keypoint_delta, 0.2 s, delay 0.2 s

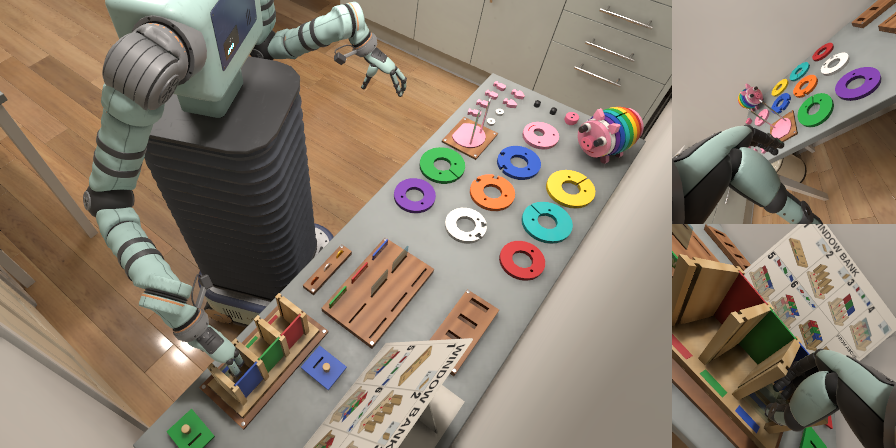R -234 952 335, 0 100 -4, 78 -2 -63, 15, tips 12 25 104, 18 53 105, 3 53 105. L 98 884 1043, 0 100 0, -96 0 28, 81, tips 13 10 103, 18 -89 104, 3 -90 105. Base. Camera 1023, -2 82 57, 100 3 0

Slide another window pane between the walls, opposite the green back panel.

R509441505497500503504500497t500500500i500500500m500500500 L500500500 B500500500
